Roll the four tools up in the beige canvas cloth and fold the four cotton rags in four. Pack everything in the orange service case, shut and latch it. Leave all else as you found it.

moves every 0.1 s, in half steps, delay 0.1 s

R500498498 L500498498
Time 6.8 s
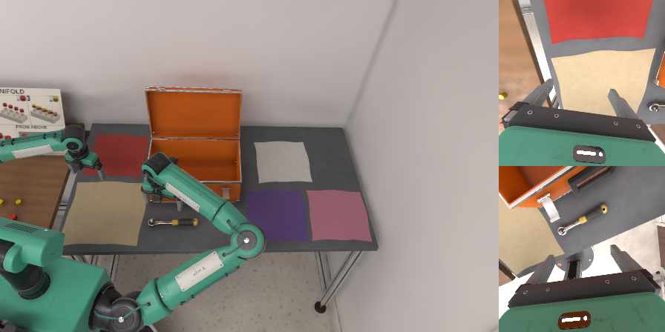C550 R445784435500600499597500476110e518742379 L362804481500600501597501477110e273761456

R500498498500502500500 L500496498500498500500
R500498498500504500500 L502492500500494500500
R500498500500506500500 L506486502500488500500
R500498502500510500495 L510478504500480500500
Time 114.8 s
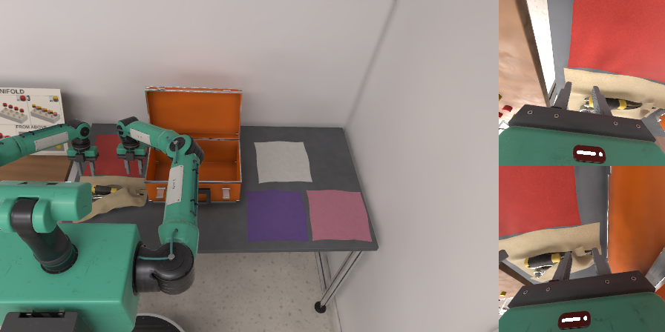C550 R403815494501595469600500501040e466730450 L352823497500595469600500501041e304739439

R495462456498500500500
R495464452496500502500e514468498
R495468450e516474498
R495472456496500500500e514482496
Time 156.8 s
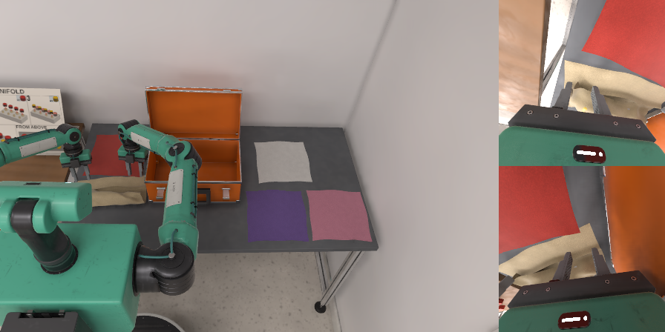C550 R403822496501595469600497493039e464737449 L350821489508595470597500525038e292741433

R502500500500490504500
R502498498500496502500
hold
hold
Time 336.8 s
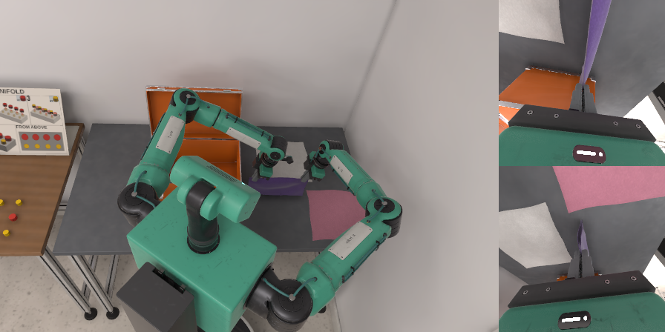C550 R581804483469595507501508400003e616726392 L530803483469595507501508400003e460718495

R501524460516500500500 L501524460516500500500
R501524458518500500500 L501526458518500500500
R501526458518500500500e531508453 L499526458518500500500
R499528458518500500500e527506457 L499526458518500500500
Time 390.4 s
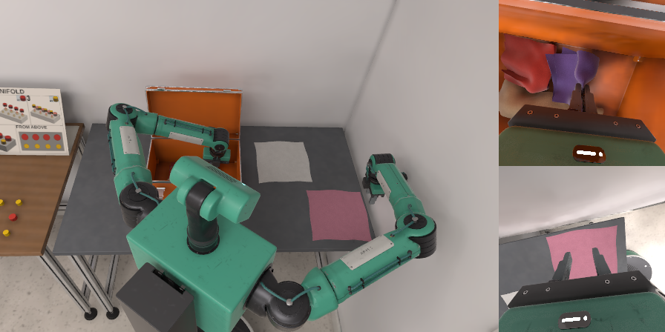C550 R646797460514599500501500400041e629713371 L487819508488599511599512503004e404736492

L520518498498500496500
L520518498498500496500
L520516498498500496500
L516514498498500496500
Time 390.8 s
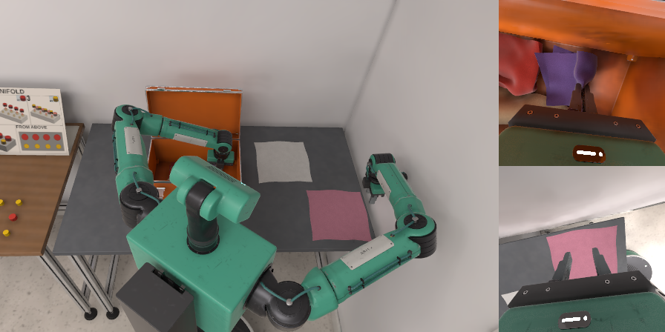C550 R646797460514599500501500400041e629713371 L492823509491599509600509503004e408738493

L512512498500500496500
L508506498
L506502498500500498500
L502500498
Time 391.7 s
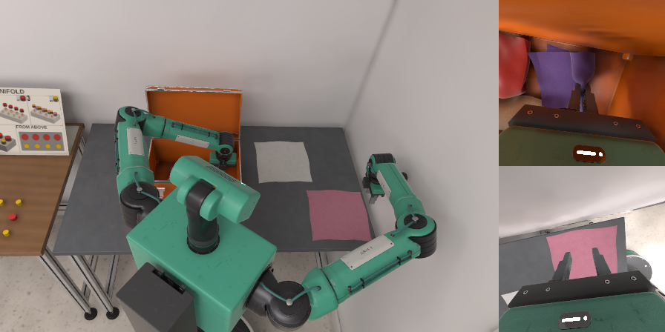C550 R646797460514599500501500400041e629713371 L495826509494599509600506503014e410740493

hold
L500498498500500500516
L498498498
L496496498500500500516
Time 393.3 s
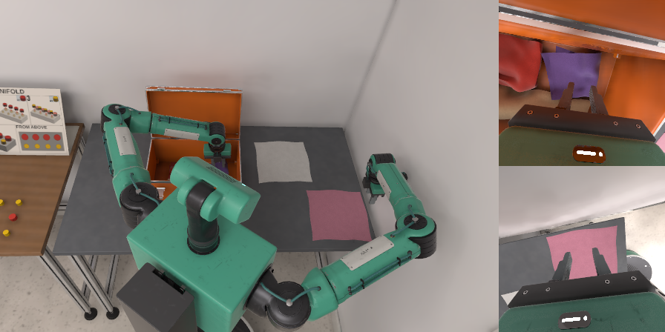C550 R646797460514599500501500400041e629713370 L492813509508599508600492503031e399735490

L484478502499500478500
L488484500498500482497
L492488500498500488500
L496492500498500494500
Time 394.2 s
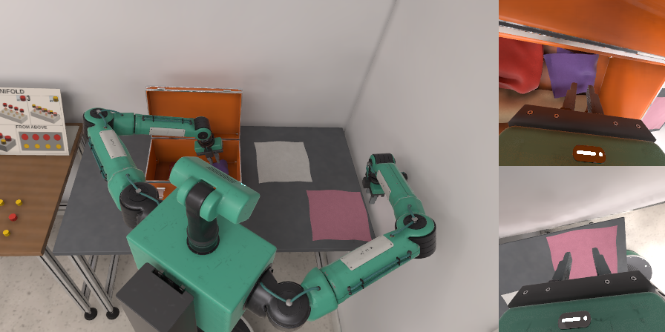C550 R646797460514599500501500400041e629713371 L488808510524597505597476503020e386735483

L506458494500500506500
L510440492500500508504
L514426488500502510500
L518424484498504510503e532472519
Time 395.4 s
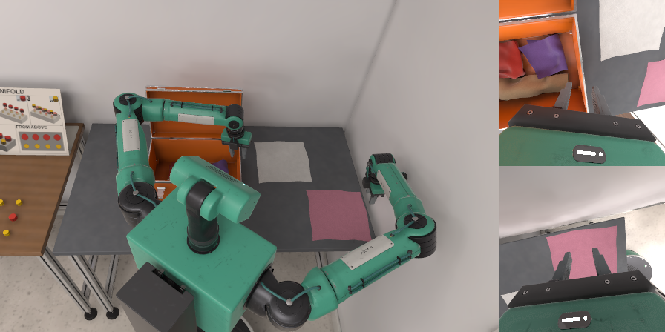C550 R646797460514599500501500400041e629713371 L515784497512599501595489470039e414726495

L587494462502536502500
L587496462504536502503
L581502462504534500500
L579508462504534498500e590504498
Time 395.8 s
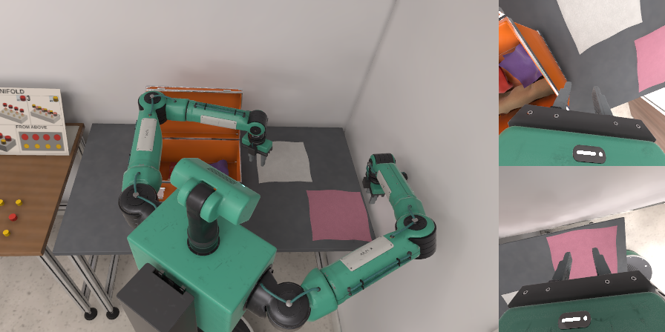C550 R646797460514599500501500400041e629714370 L534783489510600500583492445042e435725498

L579514462504536496500e588504494
L579520460506536496500
L579524462506536496500
L579522462504534494500
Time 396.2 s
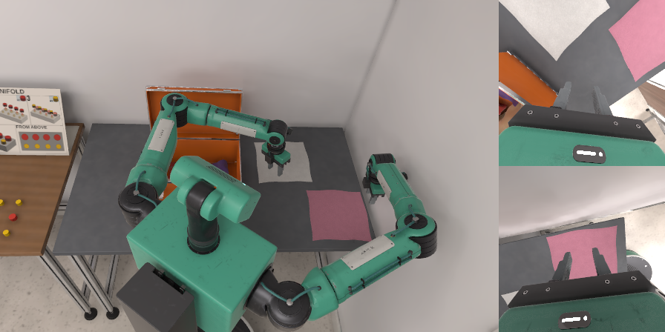C550 R646797460514599500501500400041e629713370 L552787481511599501565494424042e454726497

L577522462504534494500
L575522462506534494500e577514478
L577522460506534494500e579510472
L579522460506536494500
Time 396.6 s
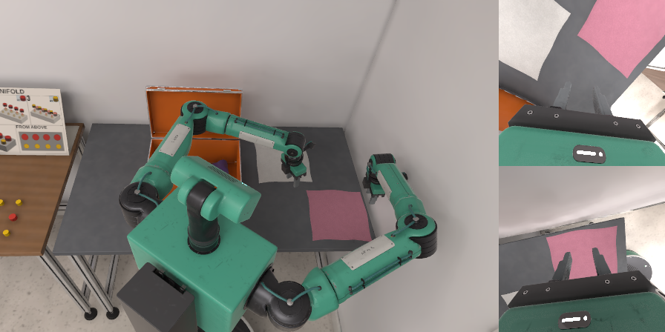C550 R646797460514599500501500400041e629713370 L570792473514599501542495409042e471730492

L577524462506536494500
L575522464504534494500
L567518466504530496500
L555516471504526496500
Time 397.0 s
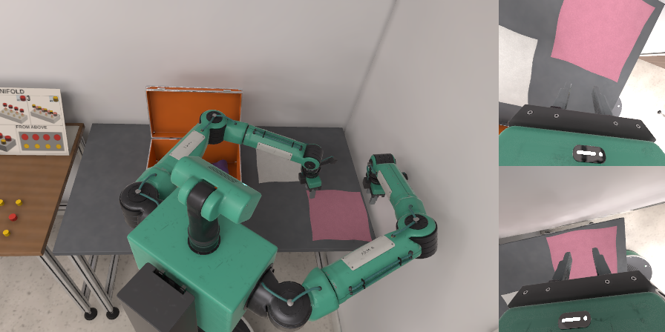C550 R646797460514599500501500400041e629713370 L588798464518598500516497401042e487734485

L538510479504518496500
L520504488502510498500e524504483
L506500494e514500490
L500500498500502498500e506500496
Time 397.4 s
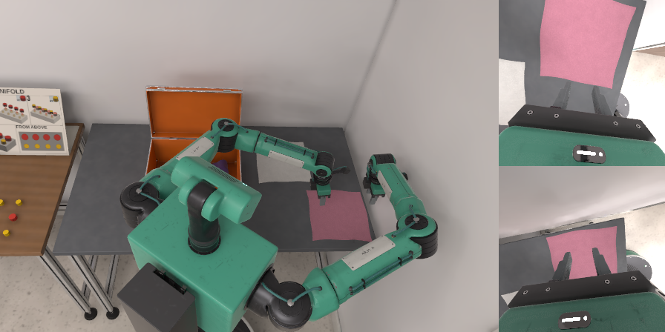C550 R646797459514599500501500400041e629713370 L597800460519598500501500400042e496736479

Le502504498
L496496500
L496498500
R498506498 L498504500
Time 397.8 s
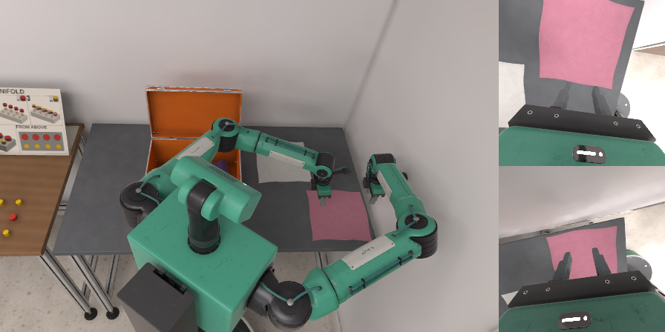C550 R646797460514599500501500400041e629713371 L598801459519598500500500400042e496736479

R498516500 L498514500
R500532500500500498500 L498528502
R502546502500500496500 L498542502
R504562502500500496500 L498556502
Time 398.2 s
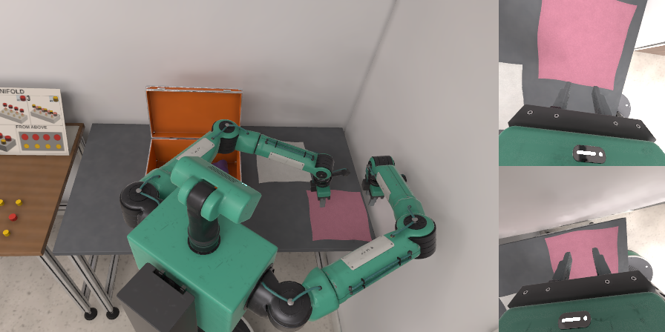C550 R646801460514599500501500400041e629715371 L598804460520598500500500400042e496738479

R504572502500500496500 L498566504
R506576500500500496500 L498568504e506536488
R506572500500500496500 L498564504
R502564500500500496500 L496554502
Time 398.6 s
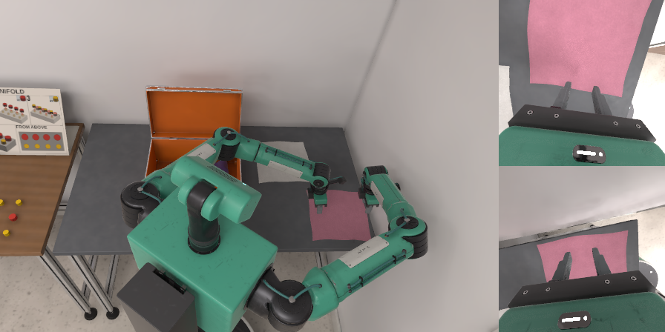C550 R648817460517599500501500400041e628724375 L598819461519598500500500400042e497746477

R500554500 L496544502
R500538500 L496530500
R498526500 L498520500
R498516500 L498514498
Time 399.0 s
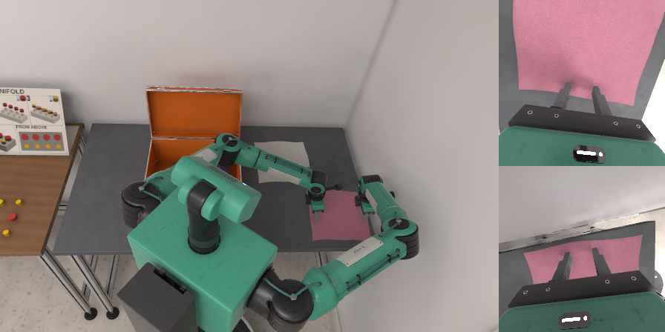C550 R649830460518598500501500400041e627731378 L598829461519598500500500400042e497752475

R496510498 L498508498
R498504500 L496506500
R498504500 L496508500
hold
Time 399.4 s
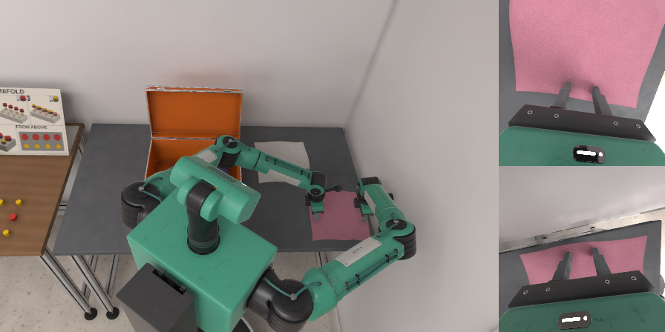C550 R649832460519598500501500400041e626733379 L598830461520598500500500400042e498753475

hold
R498506500500500500493 L496508500500500502492
hold
hold
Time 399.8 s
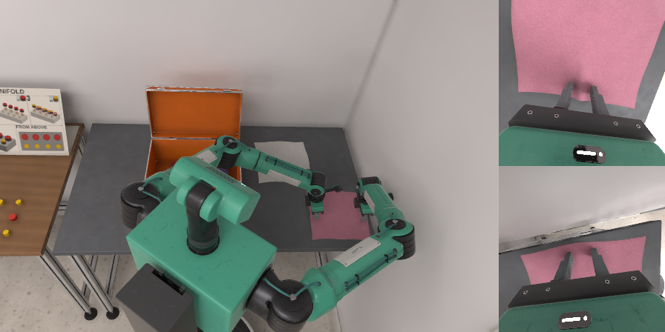C550 R649832460519598500501500400034e626734379 L598830461519598501500501400034e498753474

hold
R498506498502500500494 L498508500498500500495
hold
hold
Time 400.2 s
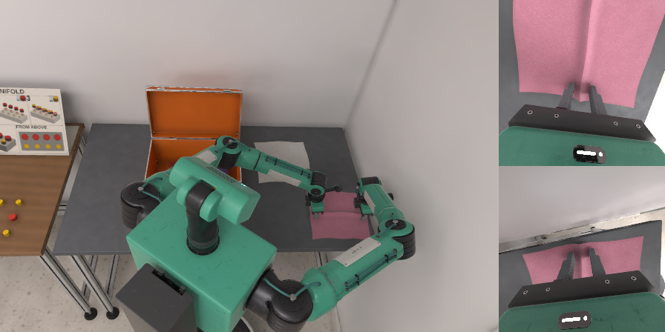C550 R649832460519598500501500400029e626734379 L598830461519598500500500400030e498753474

hold
R498506500500500500495 L496508500500500500493
hold
hold
hold
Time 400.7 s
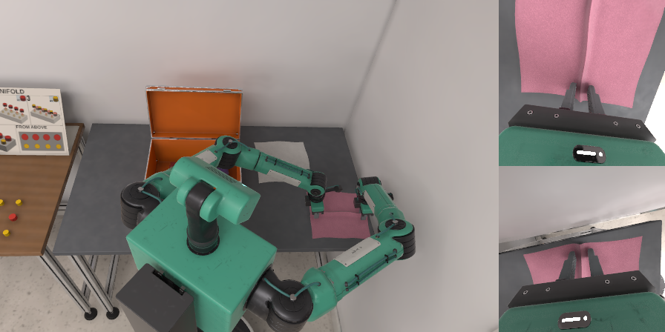C550 R649832460519598500501500400024e626734379 L598830461520598500500500400023e498753474

R498506498500500500493 L496508500498500500495
hold
hold
hold
R498506498500500500494 L496508500500498500493
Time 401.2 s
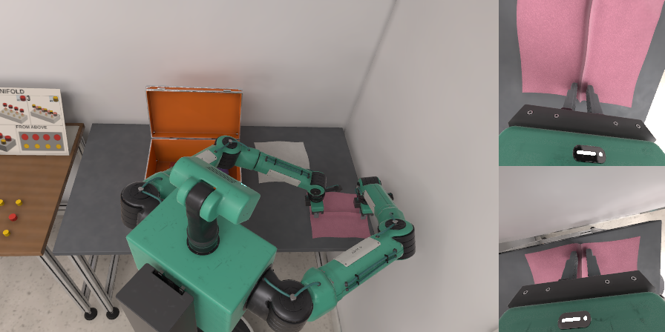C550 R649832460519598500501500400017e626734379 L598830461520598500500500400019e498753474

hold
hold
hold
R498506500500500500494 L496508500500500502494
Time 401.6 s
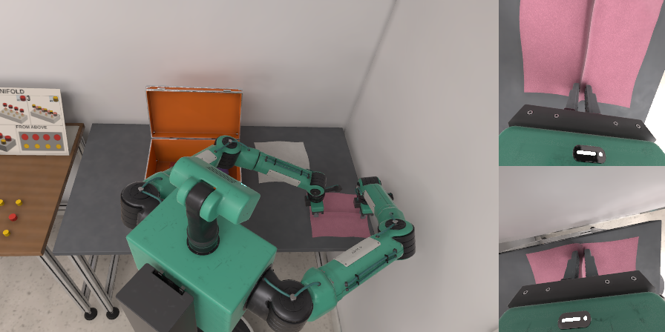C550 R649832460519598500501500400012e626734379 L598830461520598500501500400012e498753475

R498506500500500500494e494504508 L496508500500500502494
R498506498e494500508
Re496506506
hold
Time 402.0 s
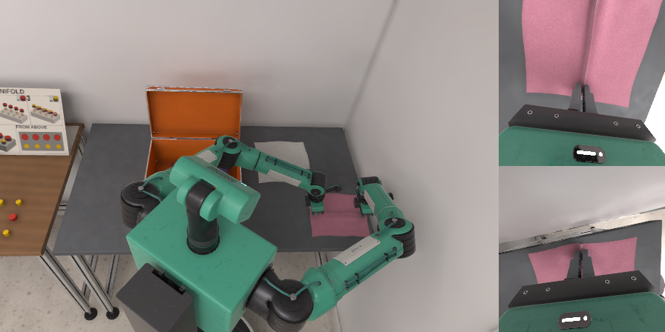C550 R649832461519598500501500400004e626733380 L598830461520598501501500400004e498753474

hold
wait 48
R498504498 L498504500
R498500498 L496500500
R500492498 L496494500
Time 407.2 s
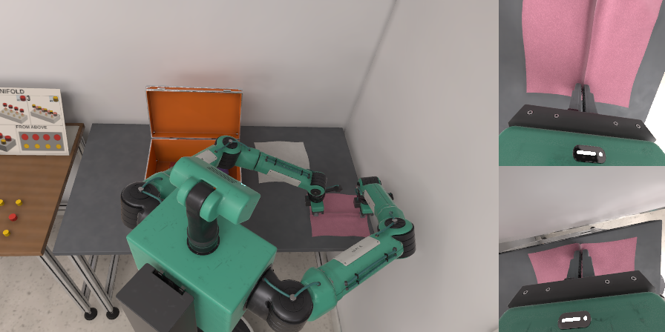C550 R649832461519598500501500400004e626733380 L598830461519598501501500400004e498753474

R498484498 L496486500
R496472498502500498495 L496474500500500500495
R492464500 L492466500e498480506
R488458504 L486462504e490476512
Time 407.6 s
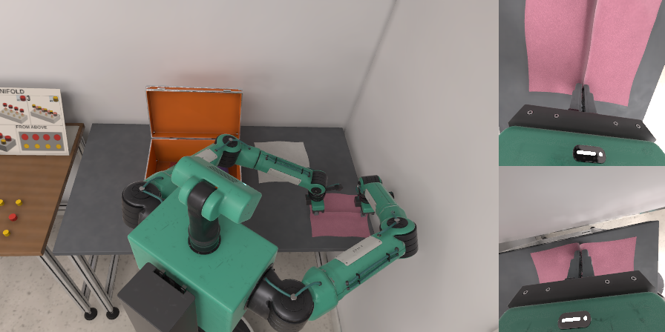C550 R649830461519598500501500400002e627731378 L598828461519598500501500400003e498752475

R484458510 L484458510e488478514
R480454514 L480454514e486478516
R478452513 L478452513e480476518
R478450513 L476452513e480478518
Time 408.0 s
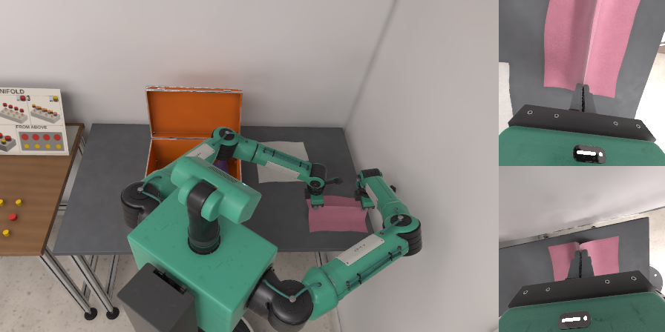C550 R646821463519598501501500400002e626725378 L595819463519598500501500400002e494746479

R476450513 L476450513e482478516
R476448513 L478450513e478476515
R476450513 L476452515e478476515
R474456515 L474456517e476480515
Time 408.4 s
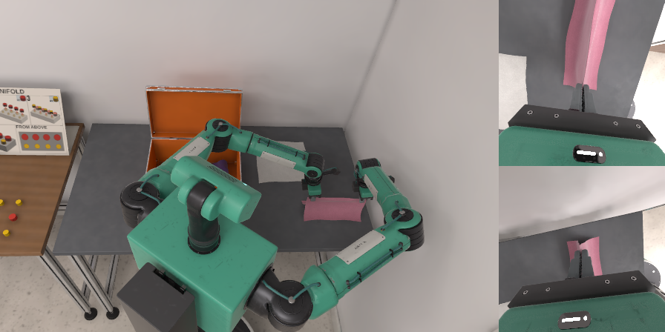C550 R642810466519598501501500400002e625719379 L591808466519598500501500400002e489739483

R472460519 L472460517e474480515
R465470523 L465470523
R459480525 L459480527
R453488529 L453488531
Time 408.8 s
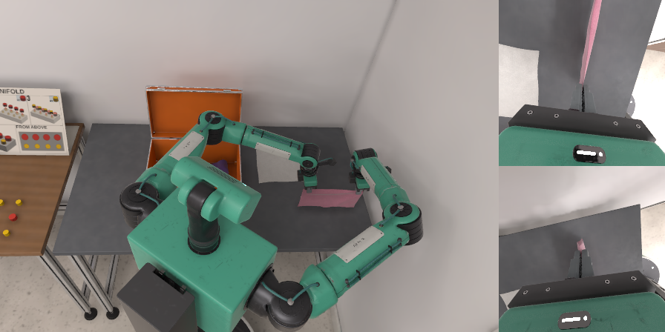C550 R636802470519598500501500400002e623715382 L585800471519598501501500400002e483735487

R451492531 L451494531
R451494531 L451496531
R453494531 L453494531
R453494531 L453494531e454494515
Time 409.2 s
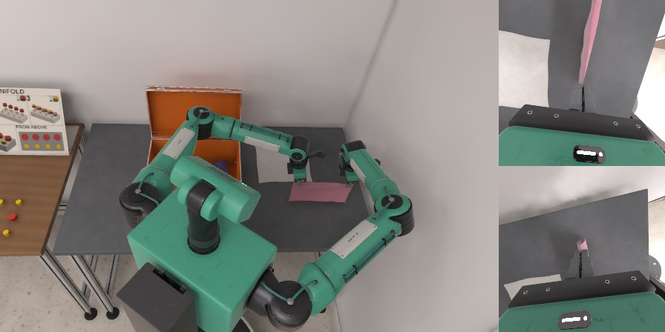C550 R626800477519598500500500400002e618715388 L575799478519598500501500400002e472734492

R451496531 L451496531e458496513
R455496529 L455496527e458502511
R461496525 L461498523e462500509
R470502515502500500500e479508522 L470502515
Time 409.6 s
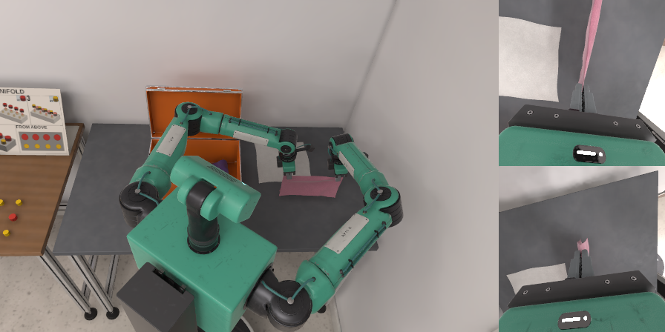C550 R616799484519598500500500400002e612715395 L565798485519598500501500400002e462733495

R482504506504500500500e490504512 L480506508502500500500
R490508496e496504506 L492510496504500500500
R496514488504500500500 L496514488506500500500
R500514486506500500500 L500514488506500500500
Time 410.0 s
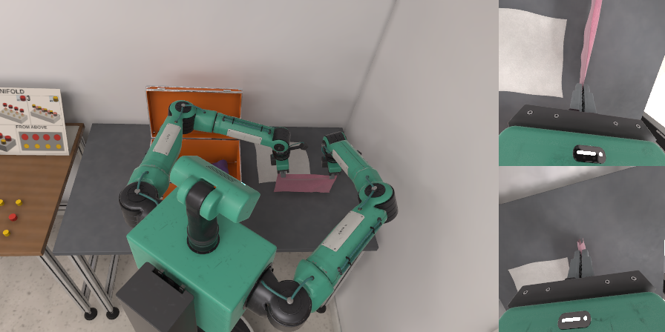C550 R611801487519598502501502400002e610715397 L560800487519598501501501400002e457733496

R500514484506500500500 L500516484506500500500
R501516478510500500500 L499516478510500500500
R499518470512500500500 L499518470512500500500
R501520464514500500500 L499520462514500500500
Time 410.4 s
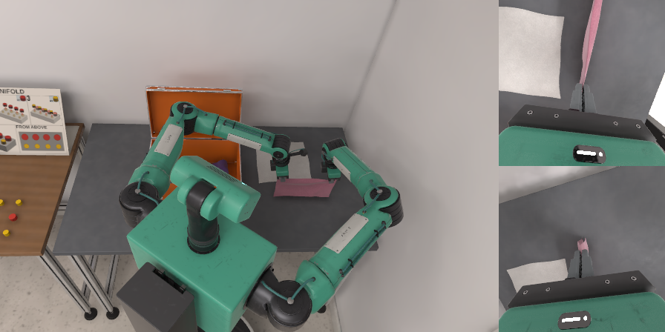C550 R611804484519598507501507400002e614715393 L560803484519598507501507400002e459734496

R501524460516500500500 L499522458516500500500
R501526458518500500500 L499524458518500500500
R499526458518500500500 L499526458518500500500
R499526458518500500500 L499528460518500500500
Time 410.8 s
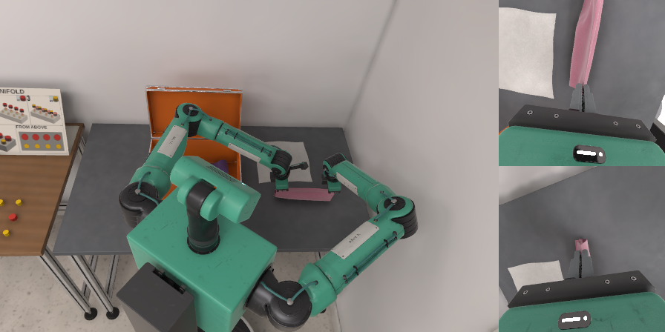C550 R611810475519596519500519402002e621714384 L560809476519596519501519402002e463735494

R499528460518500500500e531520455 L499528460518500500500
R499528462518500500500e533538453 L499528462520500500500
R499530462518500500500e531538451 L499528462518500500500
R499528464520500500500 L499530462518500500500
